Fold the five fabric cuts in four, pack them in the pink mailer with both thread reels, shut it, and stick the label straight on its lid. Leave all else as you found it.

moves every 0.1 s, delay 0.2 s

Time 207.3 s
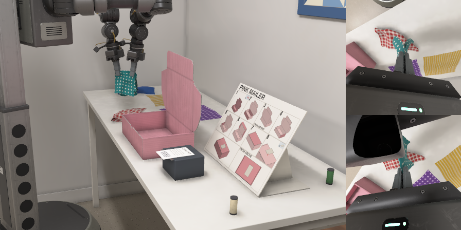C517 R454606772484599505525499597003e489514718 L437607776517598496525499597003e399518830

R503500492 L503500491
R501500497499499500500
R500500499
hold
hold
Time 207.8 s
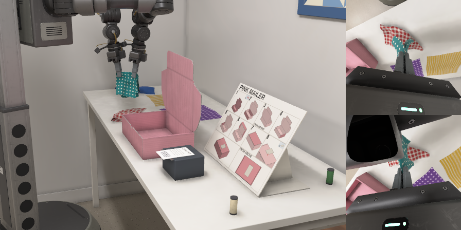C517 R456606767484599503523501597003e490514714 L438607772517598497523499597003e401519825

hold
B500500499
B500500495
B500500486
B500500476
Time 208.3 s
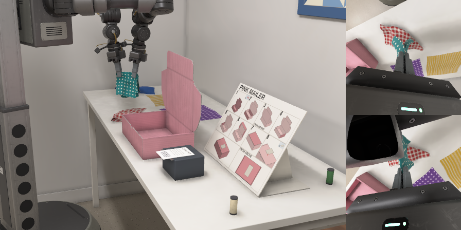C517 R456606766484599503524501597003e490514713 L439607771517598496524500597003e401519825

R500500498501500500500 L501500498 B500500466
B500500458
B500500451
B500500444
R500499500 B500500436
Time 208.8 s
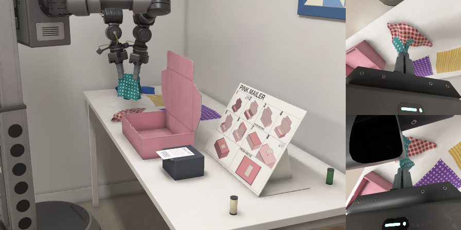C517 R459606751484599506536500593003e486514693 L443607757516598494536500593003e413519816

L499499499 B500500431
B500500427
R500500499 B500500423
R499500499500501500500 B500500421
B500500418
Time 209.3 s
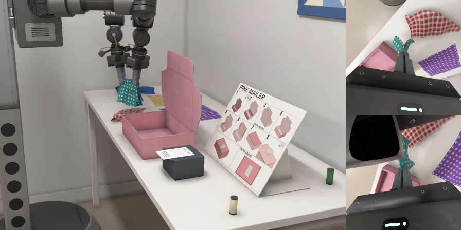C517 R460606719486599510559500581003e471514656 L446607730514598490559500581003e432518794

B500500419
B500500418
B500500422
R500500500 L500500500 B500500424
B500500428
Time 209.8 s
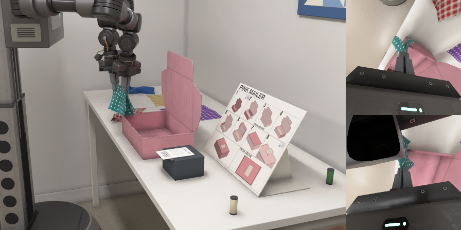C517 R449606681491599514583500556003e441514621 L439606696510598486582499557003e446518763

B500500433
B500500440
B500500445
B500500454
L500500502 B500500462
